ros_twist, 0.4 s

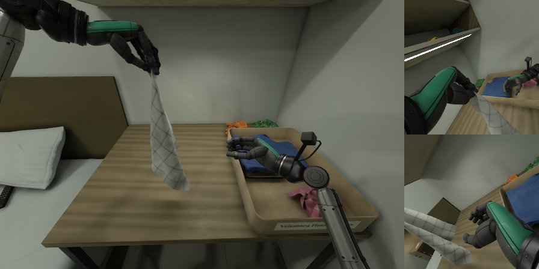R 546 -90 995, 14 98 -15, 99 -14 -1, 36, tips 15 21 124, 21 72 125, 4 72 125, -13 73 122, -27 75 109. L 559 117 1221, 13 -51 -85, -54 68 -49, 0, tips 12 -46 123, 21 -49 125, 5 -53 128, -13 -47 122, -28 -49 109. Base. Head 0 24. Camera 159 0 1295, 84 0 -54, 0 -100 0

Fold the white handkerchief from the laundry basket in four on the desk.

right_twist: {linear: {x: 0.000, y: 0.026, z: -0.003}, angular: {x: 0.04, y: -0.02, z: 0.00}}
right_gripper: {position: 0.037}
right_thumb: {thumb_x: 0.000, thumb_y: 0.000, thumb_z: 0.000}
right_index: {index_x: 0.000, index_y: 0.000, index_z: 0.000}
right_middle: {middle_x: 0.000, middle_y: 0.000, middle_z: 0.000}
right_ring: {ring_x: 0.000, ring_y: 0.000, ring_z: 0.000}
right_little: {little_x: 0.000, little_y: 0.000, little_z: 0.000}
left_twist: {linear: {x: 0.002, y: 0.000, z: 0.003}, angular: {x: 0.00, y: 0.00, z: -0.47}}
left_gripper: {position: 0.000}
left_thumb: {thumb_x: 0.000, thumb_y: 0.000, thumb_z: 0.000}
left_index: {index_x: 0.000, index_y: 0.000, index_z: 0.000}
left_middle: {middle_x: 0.000, middle_y: 0.000, middle_z: 0.000}
left_ring: {ring_x: 0.000, ring_y: 0.000, ring_z: 0.000}
left_little: {little_x: 0.000, little_y: 0.000, little_z: 0.000}
cmd_vel: {linear: {x: 0.000, y: 0.000}, angular: {z: 0.000}}
head: {pan: 0.00, tilt: 0.00}
